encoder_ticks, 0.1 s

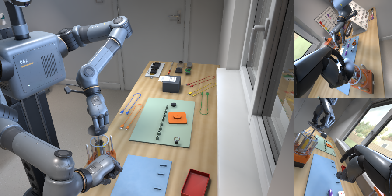R joints 64 35 -28 32 116 -87 -86, 694 -183 178, 4 49 -87, 8 86 50, 18, tips 17 23 123, 26 70 125, 6 44 75, -13 40 67. L joints 96 50 -99 122 48 -53 83, 519 -59 212, 4 -1 -100, -87 49 -4, 6, tips 17 -30 108, 25 -60 109, 6 -45 63, -14 -43 57. Torso joints 678. Base. Camera 1133 -595 797, -50 71 -49, 83 56 -3
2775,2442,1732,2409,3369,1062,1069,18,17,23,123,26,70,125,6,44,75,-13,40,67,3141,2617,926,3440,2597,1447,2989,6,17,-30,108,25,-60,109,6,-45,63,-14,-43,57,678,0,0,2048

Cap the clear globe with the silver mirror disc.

2774,2442,1732,2411,3370,1062,1070,18,17,23,123,26,70,125,6,44,76,-13,40,67,3141,2608,922,3443,2564,1427,3005,0,19,-39,104,24,-51,104,6,-45,63,-13,-43,56,678,0,0,2048
